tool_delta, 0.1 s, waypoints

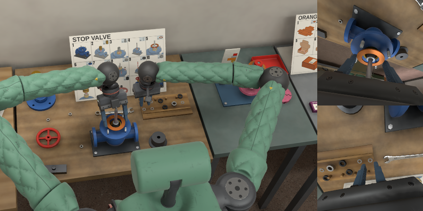R 92 1602 1252, 0 100 0, -96 0 -29, 23. L -29 1505 1076, 18 88 -43, 92 0 39, 76. Base. Camera 2437, 8 79 61, 100 -10 0

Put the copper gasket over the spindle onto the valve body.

R500499501500500500500 L504501504500500500492 B500500500
